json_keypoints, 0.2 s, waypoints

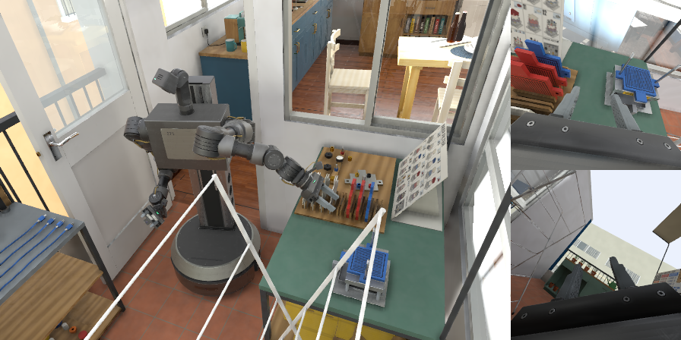R 344 -174 712, 81 19 56, -31 -67 68, 50. L 433 654 959, 19 80 -56, 97 -23 1, 58. Base. Camera 1454 572 1862, -79 -16 -59, -15 99 -6
{"right": {"points": [246.8, -196.4, 645.3, 354.8, -150.3, 688.2, 333.1, -197.2, 735.7]}, "left": {"points": [409.8, 557.4, 1026.5, 470.8, 645.0, 959.3, 395.2, 662.7, 958.6]}, "base": [0.0, 0.0, 0.000]}

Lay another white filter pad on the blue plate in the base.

{"right": {"points": [247.0, -196.8, 645.5, 355.3, -150.4, 687.5, 333.7, -196.8, 735.6]}, "left": {"points": [382.5, 576.4, 1043.5, 439.6, 650.5, 959.0, 364.1, 668.1, 959.0]}}
